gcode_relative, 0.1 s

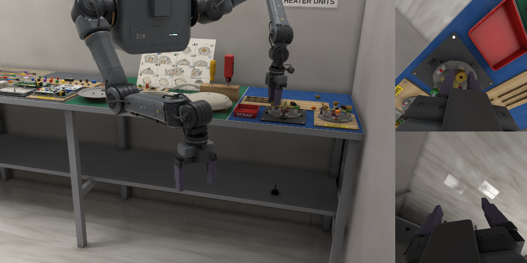R 587 -120 -2, 0 0 -100, 0 -100 0, 94. L 199 500 69, -1 0 -100, -100 9 1, 33. Base. Camera 1499 -656 531, -81 48 -34, 50 86 2

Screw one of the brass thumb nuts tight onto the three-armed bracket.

T2 G91 G1 X0.0 Y0.0 Z0.0 A0.0 B0.0 C13.0 S32.6
